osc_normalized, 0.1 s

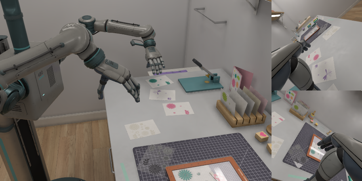R 493 -181 1070, 0 0 -100, 98 22 0, 93, tips 15 -10 122, 21 103 119, 4 105 123, -13 105 119, -28 101 98. L 511 355 878, 10 -20 -97, -39 89 -23, 93, tips 15 37 105, 22 -130 99, 4 -132 103, -12 -132 100, -32 -124 76. Camera 700 -842 1508, -19 83 -52, 98 21 -2

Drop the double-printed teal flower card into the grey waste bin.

[0.000, 0.000, 0.000, 0.000, 0.000, 0.000, -1.00, 0.000, 0.000, 0.000, 0.000, 0.000, 0.000, 0.000, 0.000, 0.000, 0.000, 0.000, 0.000, 0.000, 0.000, 0.000, -0.019, 0.155, 0.062, -0.018, -0.002, 0.091, -1.00, 0.000, 0.000, 0.000, 0.000, 0.000, 0.000, 0.000, 0.000, 0.000, 0.000, 0.000, 0.000, 0.000, 0.000, 0.000]
